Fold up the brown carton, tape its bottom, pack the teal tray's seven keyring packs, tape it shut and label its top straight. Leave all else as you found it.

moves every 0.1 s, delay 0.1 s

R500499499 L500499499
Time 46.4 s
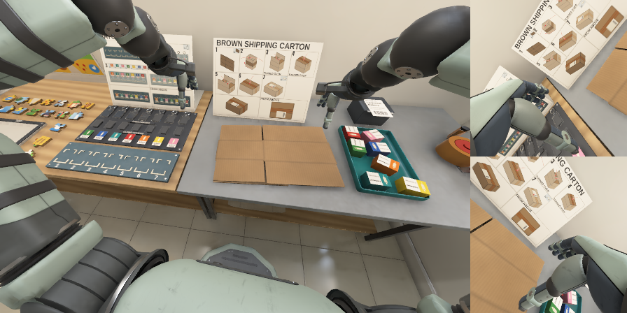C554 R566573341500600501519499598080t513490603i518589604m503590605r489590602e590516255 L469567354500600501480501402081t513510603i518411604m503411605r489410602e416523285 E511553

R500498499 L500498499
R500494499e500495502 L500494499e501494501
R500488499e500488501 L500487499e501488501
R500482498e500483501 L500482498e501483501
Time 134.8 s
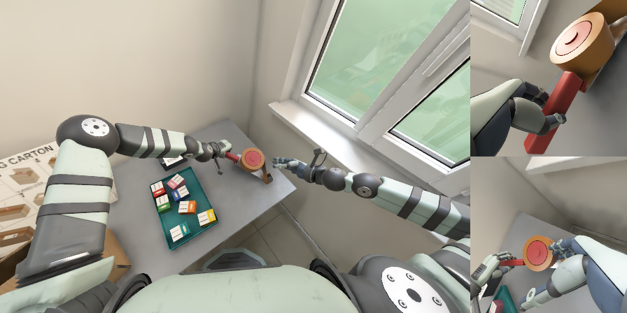C554 R542626334404515522526564572080t512489603i518590604m503589606r490590602e626579256 L492646360497595530430520431015t517475604i518446606m505450605r490454602e430557301 E496554

R499502499 L500487499512517499500
R498506498 L500486494514513497500
R498510498501500499500 L501485489516510495500
R498513499 L500485487517508494500e479513495
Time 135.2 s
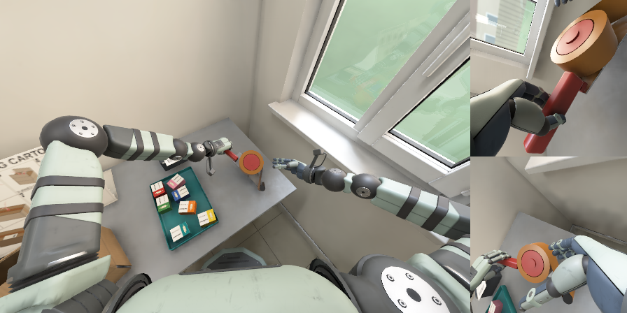C554 R542628333404515522526564572080t512489603i518590604m503589606r490590602e626580256 L493641361507588546417531454015t516476604i519446606m505449606r489453602e425557299 E496554

R497514499 L500485486518507493500t498461479m499513493r501507497e481518496
R497514499 L500485485519507493500e483520496
R498513499 L500486486518507493500e487520497
R499508499 L500490491511504495500
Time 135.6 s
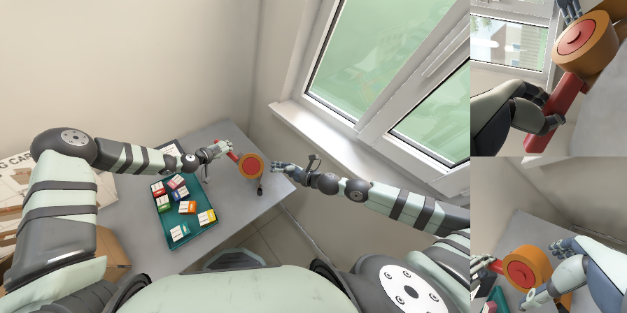C554 R541635334404516522527564572080t512489603i518590604m503589606r490590602e625583259 L494634355522569568417550476015t515476604i519446606m503450605r490453602e416565297 E496554

R499502499 L500495496504502498500
L500498499t498460478m502511494
hold
L499499499
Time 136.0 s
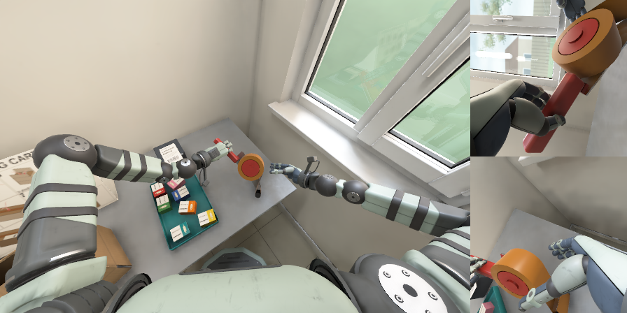C554 R541636334404516522527564572080t512489603i518590604m503589606r490590602e625583259 L494632354526564572418554482015t515476605i519447606m503450605r490453602e415566297 E496554

hold
R498499499
R498498499 L498499498
R498498498
hold
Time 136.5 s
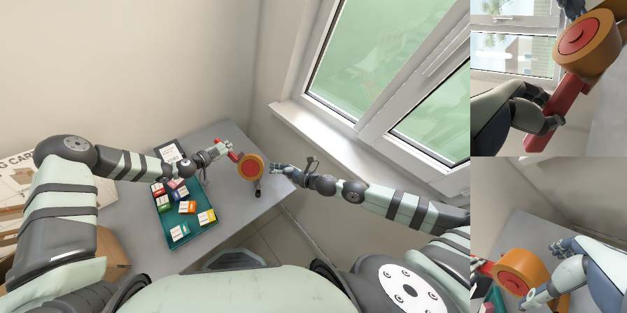C554 R541636334404516522527564572080t512489603i518590604m503589606r490590602e625583259 L494632354526564572418554482016t515476605i519447606m504450605r490453602e415567297 E496554

hold
hold
R492503506499496500500
R485505513499493499500 Lt497460478
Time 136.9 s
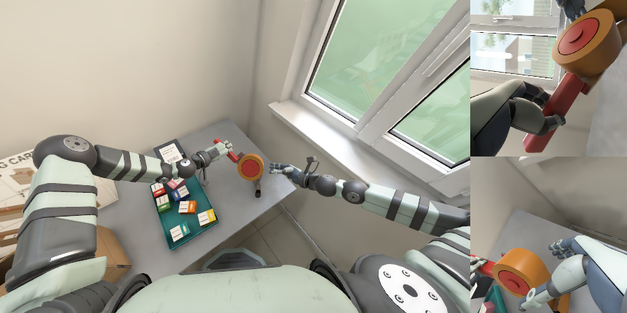C554 R540636334404516521526564572080t512489603i518590604m503589606r490590602e625583259 L493632354526564572418554482016t515476605i519447606m504450605r490453602e415567297 E496554

R480505513499494499500 L499499499
R478505508e490512519
R477504503500499500500
R478503501
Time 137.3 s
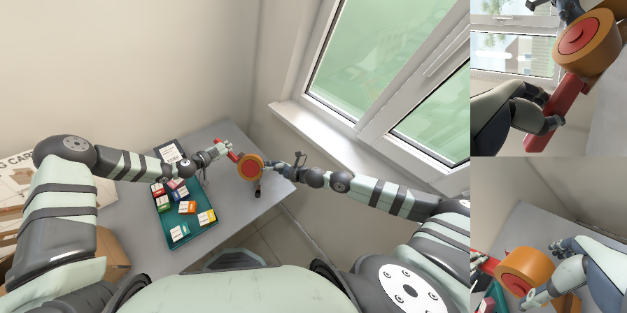C554 R532639338402517514521565573080t512489603i518590604m503589606r490590602e621587268 L494632354526564572418554482016t514476605i519447606m504450605r490453602e415566296 E496554

R486501500
hold
R499499499
hold
Rt500502501i500496502m500499500r500498500
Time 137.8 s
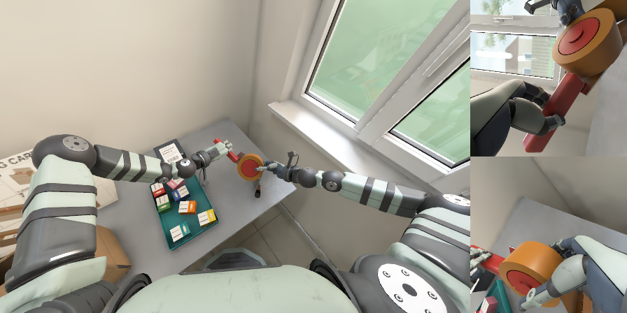C554 R527640339402517514521565573080t512489603i518590604m503589606r490590602e618589272 L493632354526564572418554482016t514476605i519447606m504450605r490453602e415566296 E496554

Rt500505501i500492501m500495499r500495500
Ri500495501m500496500
Rt500505501i500498500m500495500r500495500 Lt496460478
Ri500502499m500494501r500495500
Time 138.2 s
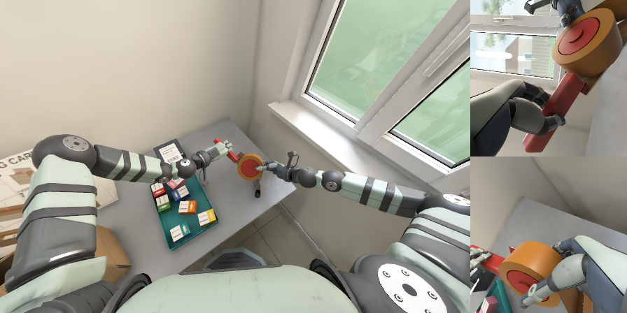C554 R527640339402517514521565573076t512494604i518580607m503585605r490585602e618589272 L494632354526564572418554482016t514476605i519447606m504450605r490453602e415566296 E496554

Rm500495500r500495500
Ri500503498m500495500r500495500
Rt500502499i500503498m500496499r500495500
Rt500502499i500504498m500495500r500495500
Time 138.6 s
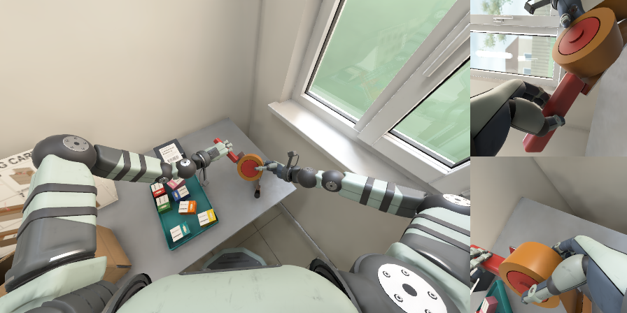C554 R527640339402517514521565573070t512497605i518579607m503579605r490579602e618589272 L494632354526564572418554482016t514476605i519447606m504449605r489453602e415566296 E496554

Rt500503500i500508498m500495500r500495500
Rt500505500m500495500r500495500
Rt500505500m500495500r500495500
Rt500504500m500495500r500495500
